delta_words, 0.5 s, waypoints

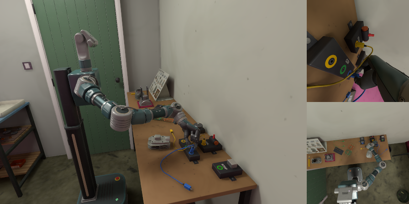R 174 521 716, -17 63 -76, 99 13 -11, 0, tips 12 38 123, 16 60 126, 6 45 63, -10 43 56, -22 42 51. Base. Camera 581, -2 35 94, 100 5 0

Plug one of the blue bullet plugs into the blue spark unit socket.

R left 3 down 2 tipaway 0 close 1t505514495i503479492m500500500r500500500l501500500 B500500500
